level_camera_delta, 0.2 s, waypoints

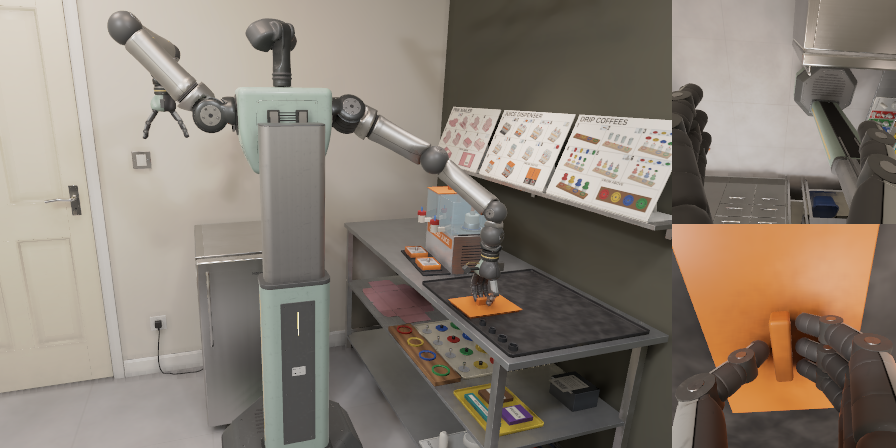R 529 692 1507, -1 100 0, -29 -1 96, 22, tips 0 -22 145, 23 19 147, 0 18 147, -23 18 147. L -656 163 1838, 0 100 0, 96 0 27, 126, tips 0 76 145, 23 -74 147, 0 -74 147, -23 -74 147. Base. Camera 728, 0 27 96, 100 -1 0

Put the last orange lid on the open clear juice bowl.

R500500500500500500491t500504501i500495500m500494500r500494500 L500500500 B500500500
